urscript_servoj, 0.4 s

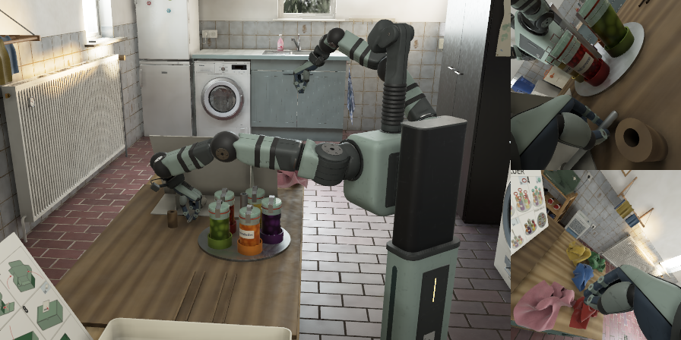R joints 139 2 57 41 63 -49 -68, 594 -48 375, 0 0 -100, 83 55 0, 0, tips 13 35 104, 20 42 105, 5 42 106, -8 35 51. L joints 109 48 1 43 -53 -101 -115, 428 486 32, 0 0 -100, 61 79 0, 1, tips 13 -29 104, 13 -48 105, 5 -37 54, -8 -34 49. Torso joints 635. Base. Camera -1069 1105 720, 82 -47 -31, -50 -87 0
servoj([2.4276, 0.0283, 1.0012, 0.7240, 1.1061, -0.8537, -1.1866]) # right
rq_move(255) # right
set_thumb([0.013, 0.035, 0.104]) # right
set_index([0.020, 0.042, 0.105]) # right
set_middle([0.005, 0.042, 0.106]) # right
set_ring([-0.008, 0.035, 0.051]) # right
servoj([1.8964, 0.8449, 0.0175, 0.7540, -0.9169, -1.7544, -2.0021]) # left
rq_move(252) # left
set_thumb([0.013, -0.029, 0.104]) # left
set_index([0.013, -0.048, 0.105]) # left
set_middle([0.005, -0.037, 0.054]) # left
set_ring([-0.008, -0.034, 0.049]) # left
set_torso([0.635])
set_base([0.000, 0.000, 0.0000])

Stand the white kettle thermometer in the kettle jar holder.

set_thumb([0.013, 0.039, 0.103]) # right
set_index([0.019, 0.040, 0.105]) # right
set_middle([0.005, 0.040, 0.105]) # right
servoj([1.9991, 0.8886, -0.1007, 0.8320, -1.0507, -1.7521, -1.9280]) # left
rq_move(254) # left
set_thumb([0.014, -0.042, 0.099]) # left
set_index([0.015, -0.036, 0.100]) # left
set_middle([0.005, -0.038, 0.052]) # left
set_ring([-0.008, -0.036, 0.047]) # left
set_base([0.000, 0.000, -0.0001])
